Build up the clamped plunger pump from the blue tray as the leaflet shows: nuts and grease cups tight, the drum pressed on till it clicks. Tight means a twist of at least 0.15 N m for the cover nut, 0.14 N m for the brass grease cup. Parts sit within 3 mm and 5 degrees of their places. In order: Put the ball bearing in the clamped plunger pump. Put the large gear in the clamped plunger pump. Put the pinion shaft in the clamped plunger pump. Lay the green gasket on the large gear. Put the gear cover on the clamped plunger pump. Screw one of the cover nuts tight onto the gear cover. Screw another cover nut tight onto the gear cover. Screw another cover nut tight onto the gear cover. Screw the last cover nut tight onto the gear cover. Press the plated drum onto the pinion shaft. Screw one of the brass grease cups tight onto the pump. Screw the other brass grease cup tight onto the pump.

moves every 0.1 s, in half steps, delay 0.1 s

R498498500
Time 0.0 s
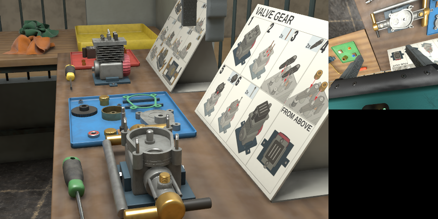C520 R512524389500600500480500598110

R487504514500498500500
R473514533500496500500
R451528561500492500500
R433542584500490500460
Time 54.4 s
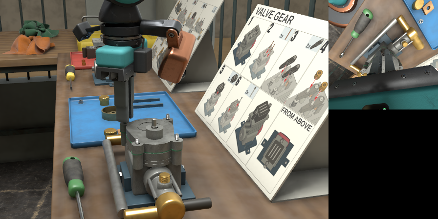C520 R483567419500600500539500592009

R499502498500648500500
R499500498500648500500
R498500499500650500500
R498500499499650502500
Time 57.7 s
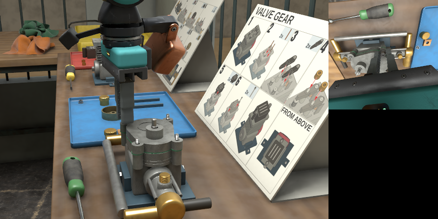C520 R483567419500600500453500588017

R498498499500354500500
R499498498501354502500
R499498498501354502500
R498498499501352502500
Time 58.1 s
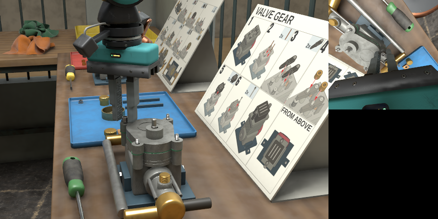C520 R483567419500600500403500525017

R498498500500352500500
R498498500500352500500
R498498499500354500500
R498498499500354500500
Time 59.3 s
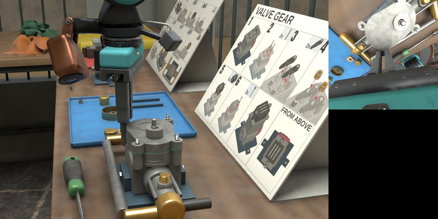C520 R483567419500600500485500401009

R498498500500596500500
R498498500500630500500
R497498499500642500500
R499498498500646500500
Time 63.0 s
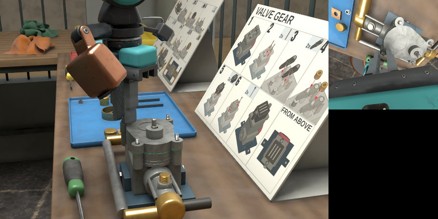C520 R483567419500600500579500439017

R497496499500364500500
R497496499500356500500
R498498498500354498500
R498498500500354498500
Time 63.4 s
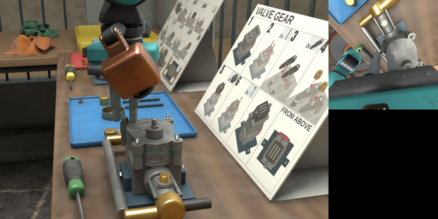C520 R483567419499600500599501490017

R498498500500352498500
R498498499500352500500
R498498499500352500500
R499498499500354500500
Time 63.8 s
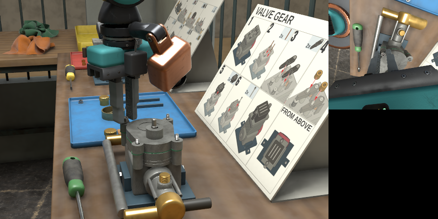C520 R483567419500600500567500574017

R497498499502354499500
R497498499502354499500
R498498500502354500500
R498498500500354500500
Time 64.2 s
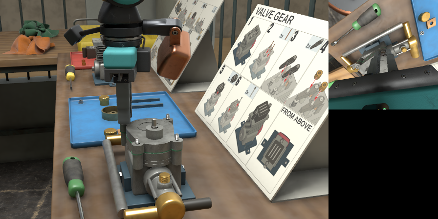C520 R483567419500600500491500600017

R498498499500352500500
R498498499500352500500
R498498499500352500500
R499498498500354500500
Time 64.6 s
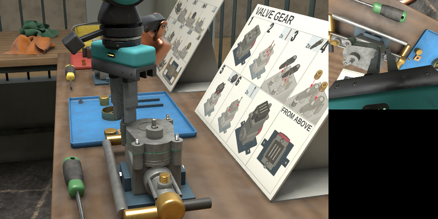C520 R483567419500600500420500561017

R499498498500354500500
R498498500500354500500
R498498500500352500500
R498498500500352500500
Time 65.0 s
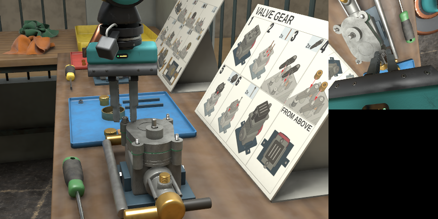C520 R483567419500600500402501482017

R498498499499352502500
R498498499499354502500
R500498500499368501500
R500498500499408498500
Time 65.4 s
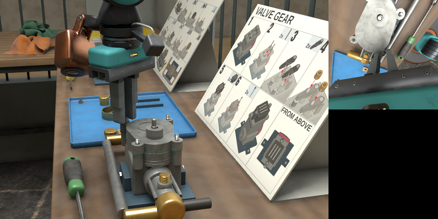C520 R483567419500600500447500415017

R498498501499452498483
hold
hold
hold
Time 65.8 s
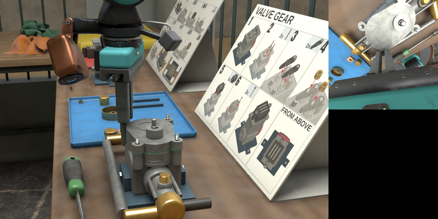C520 R483567419500600500485500401010

R498498500500514500500
R498498500500556500500
R498498500500600500500
R498498500500632500500
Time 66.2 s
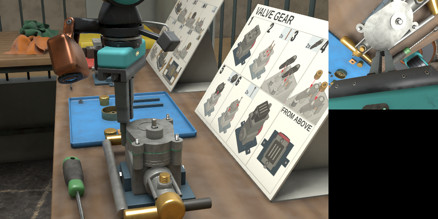C520 R483567419500600500470500405009

R497498499502644499500
R497498499502646499500
R497498500501646499500
R497498501502646501500
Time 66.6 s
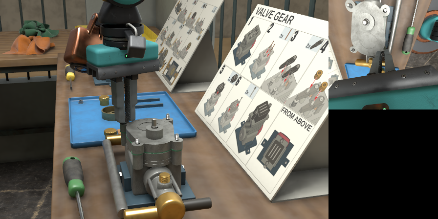C520 R483567419500600499411500455009

R497498501502646501500
R498498500500648500500
R498498500500648498500
R498498501499648498500
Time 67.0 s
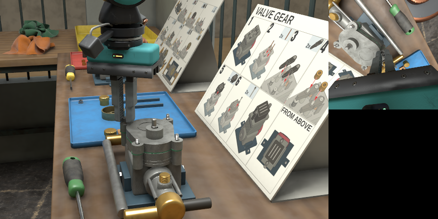C520 R483567419499600500406499535009

R498498501499646498500
R500498500499646498500
R500498500501646498500
R500498500501648498500
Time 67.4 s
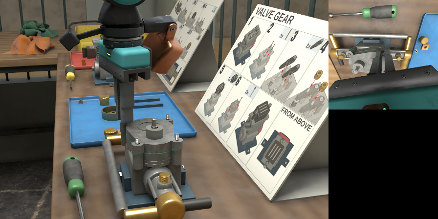C520 R483567419499600500463500593009

R500498500501648498500
R500498500498648500500
R500498500498646500500
R500498500498646501500
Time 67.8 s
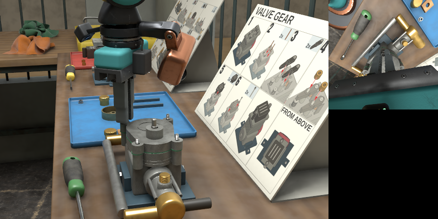C520 R483567419500600500544500590009

R499498498499646498500
R499498499499648499500
R498498499498648499500
R498498499500646500500
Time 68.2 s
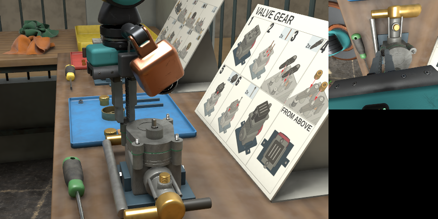C520 R483567419500600500596500528009

R498498498500646500500
R498498498500638502500
R498498499500602502500
hold
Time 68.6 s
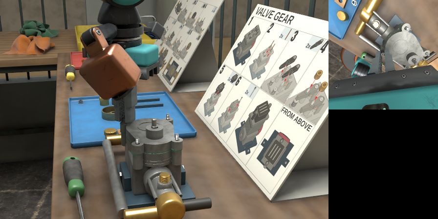C520 R483567419500600500587500450009

hold
hold
hold
hold
R499498498500500500510
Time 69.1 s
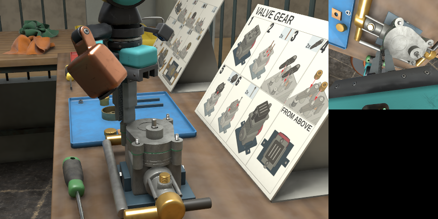C520 R483567419500600501578500437009

R499498498498500501508
hold
hold
R497498500500476500500
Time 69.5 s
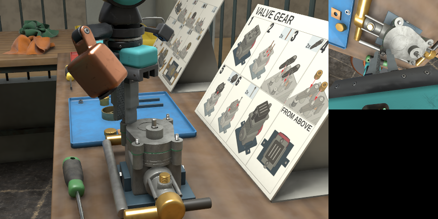C520 R483567419499600500578500437017

R497498500502432499500
R497498500502388499500
R497498499500364500500
R498498501499356498500
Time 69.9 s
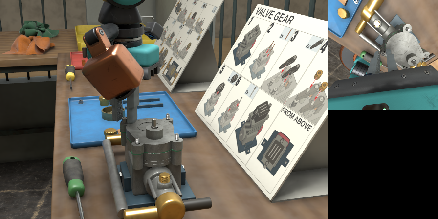C520 R483567419500600500596501471017

R498498500500354498500
R498498500500352498500
R498498498500352500500
R498498499500352500500
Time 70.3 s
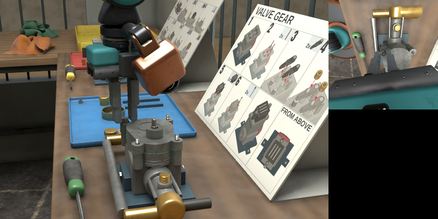C520 R483567419500600500586500551017

R498498499500354500500
R497498500502354499500
R497498499502354499500
R497498499502352499500
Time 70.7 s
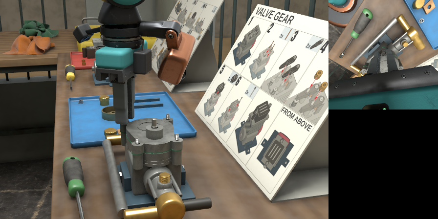C520 R483567419500600500520500598017

R500498500500352500500
R500498500500352500500
R500498500500354500500
R498498499500354500500
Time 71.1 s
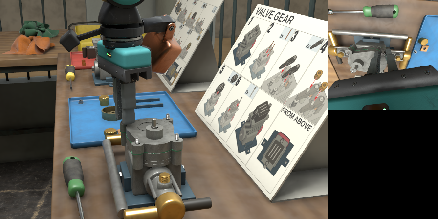C520 R483567419500600500441500581017

R499498499500354500500
R497498500500354500500
R497498499500354500500
R498498498500352500500
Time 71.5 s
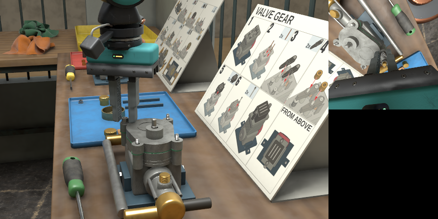C520 R483567419500600500401500511017

R498498498500352500500
R498498500500352502500
R498498499499354502500
R500498500499354502500
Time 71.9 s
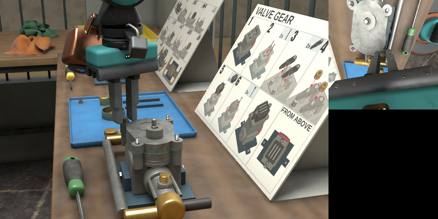C520 R483567419500600500425500434017

R500498500500370500500
R498498501500412500500
R498498501500456500483
hold
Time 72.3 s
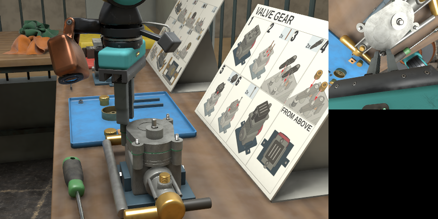C520 R483567419500600500482500402017

hold
hold
R498498500500518498500
R498498500500560498500
R498498500500604500500
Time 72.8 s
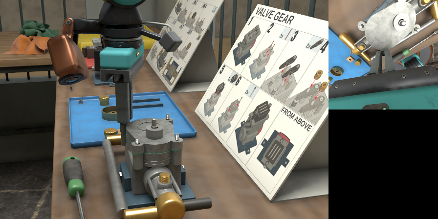C520 R483567419500600500483500401009

R498498500500632500500
R497498499500644500500
R497498499502646499500
R499498499501648499500
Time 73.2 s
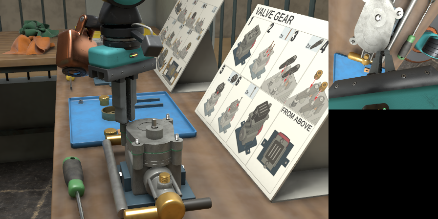C520 R483567419500600499428499431009

R498498499501646498500
R498498499500646500500
R498498500500646500500
R498498500500648500500
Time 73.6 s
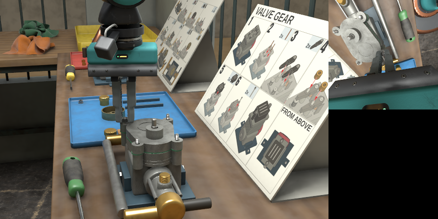C520 R483567419500600500400500507009

R498498501499648498500
R497498499499648498500
R499498498499646498500
R498498499500646500500
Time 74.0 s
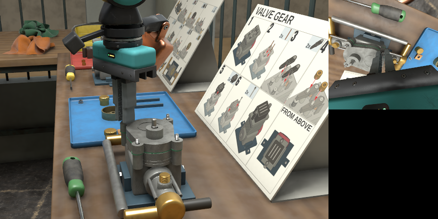C520 R483567419499600500438500578009

R498498499500646500500
R498498499500648500500
R498498500498648498500
R498498500498648498500
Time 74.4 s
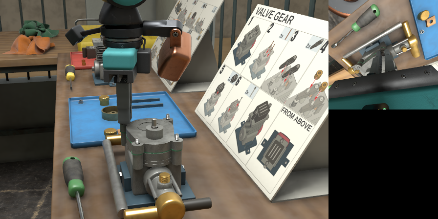C520 R483567419499600500516500599009

R497498499498646501500
R497498499500646500500
R499498499500646500500
R498498499500648500500
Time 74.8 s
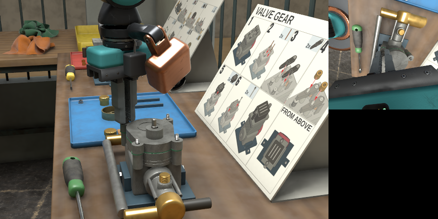C520 R483567419500600500584500555009

R498498499500648500500
R498498500500648502500
R498498500500636502500
R498498501501596502500
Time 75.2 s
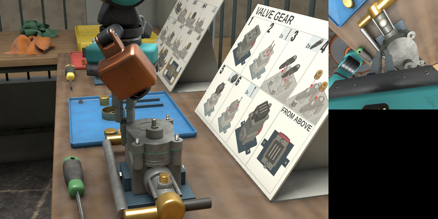C520 R483567419501600500597500475009

hold
R497498499500518500500
hold
hold
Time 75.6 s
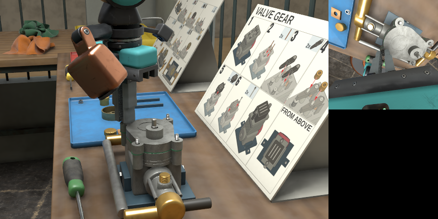C520 R483567419500600500578500438009

R499498498500500500510
R499498498500500500508
hold
hold
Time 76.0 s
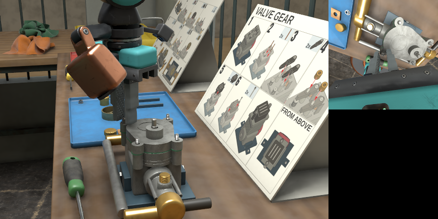C520 R483567419500600500578500437017

hold
R498498501500470500500
R498498501500426500500
R497498500500384500500
R497498499500362500500
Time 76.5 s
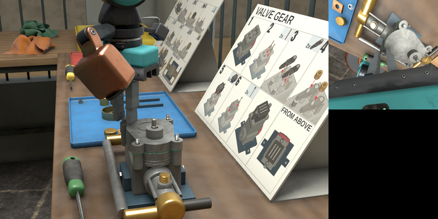C520 R483567419500600500590500455017

R497498499500356500500
R498498500500354500500
R498498500500352500500
R498498500500352498500
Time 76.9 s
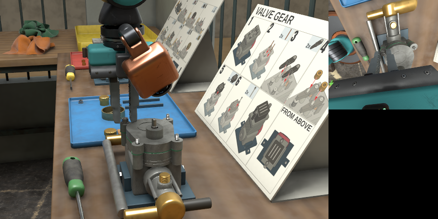C520 R483567419499600500594501534017

R498498499501352498500
R498498499501354498500
R499498498500354500500
R499498498500354500500
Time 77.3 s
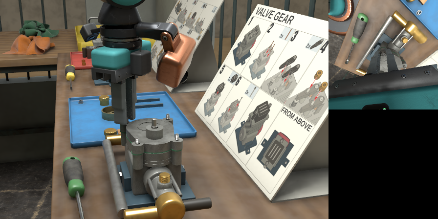C520 R483567419500600500538500593017

R498498499500354500500
R498498500500352500500
R498498500502352500500
R498498499502352501500
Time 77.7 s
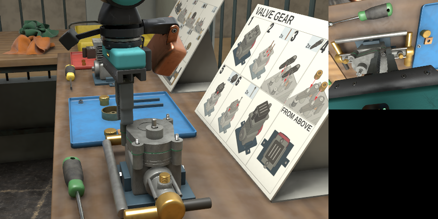C520 R483567419500600499457501590017

R498498499502354501500
R499498499500354500500
R499498498500354500500
R498498501500352500500
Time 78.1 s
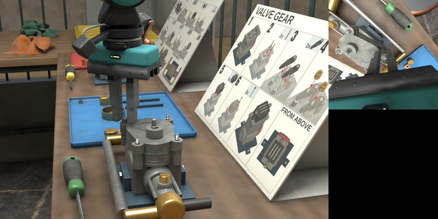C520 R483567419500600500404500529017

R498498500500352500500
R498498500500354500500
R498498500500354500500
R498498499500354500500
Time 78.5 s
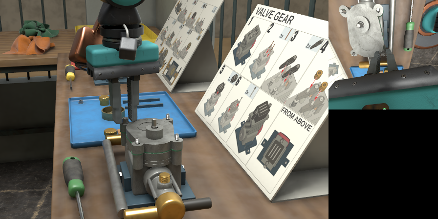C520 R483567419500600500414500449017

R498498499500352500500
R499498499500374500500
R499498498498418501500
R498498501498460501493
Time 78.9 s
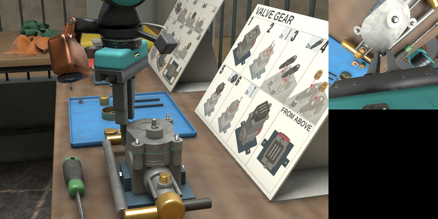C520 R483567419500600501475501403017

hold
R498498500500498500494
R498498500500502500496
hold
